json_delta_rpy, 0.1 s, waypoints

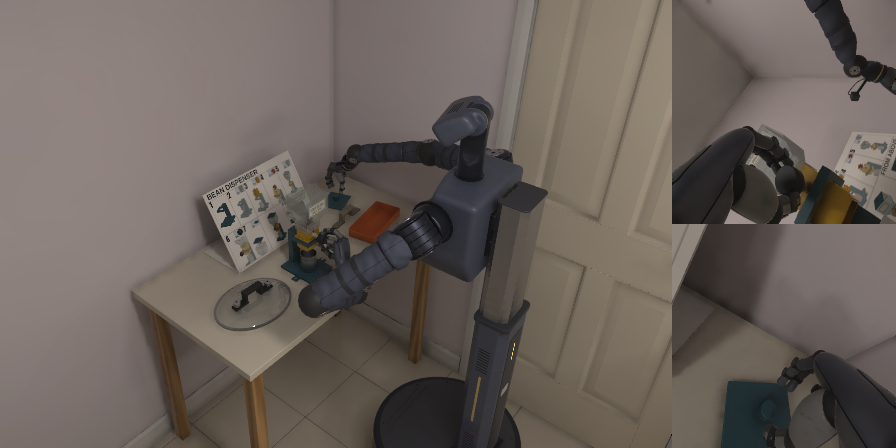R 764 -314 70, -1 0 -100, 97 -23 -1, 49, tips 15 15 124, 23 79 126, 6 79 125, -10 40 66, -21 39 60. L 496 90 167, 100 -4 0, 2 50 -86, 26, tips 15 -25 124, 24 -67 125, 5 -66 125, -10 -43 56, -22 -42 51. Base. Camera -615 1427 1441, 51 -64 -57, -78 -62 0

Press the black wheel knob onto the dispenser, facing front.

{"right": {"position": {"x": 0.2, "y": -0.8, "z": -0.1}, "rotation": {"roll": -0.1, "pitch": 0.0, "yaw": 0.2}, "thumb": {"thumb_x": 0.1, "thumb_y": -0.1, "thumb_z": 0.0}, "index": {"index_x": 0.0, "index_y": 0.2, "index_z": 0.0}, "middle": {"middle_x": 0.0, "middle_y": -0.5, "middle_z": 0.2}, "ring": {"ring_x": -0.1, "ring_y": -0.3, "ring_z": 0.2}, "little": {"little_x": 0.2, "little_y": 0.1, "little_z": -0.9}}, "left": {"position": {"x": 12.9, "y": -0.3, "z": 0.0}, "rotation": {"roll": 0.2, "pitch": 0.1, "yaw": -0.1}, "grip": 0.13, "thumb": {"thumb_x": 4.0, "thumb_y": -35.0, "thumb_z": -14.0}, "index": {"index_x": -2.7, "index_y": 18.9, "index_z": -6.8}, "middle": {"middle_x": 0.5, "middle_y": 16.0, "middle_z": -6.9}, "ring": {"ring_x": -0.4, "ring_y": 0.4, "ring_z": 0.0}, "little": {"little_x": 0.6, "little_y": 0.6, "little_z": 0.5}}, "base": {"forward": 0.3, "left": 0.0, "turn_left": 0.1}}
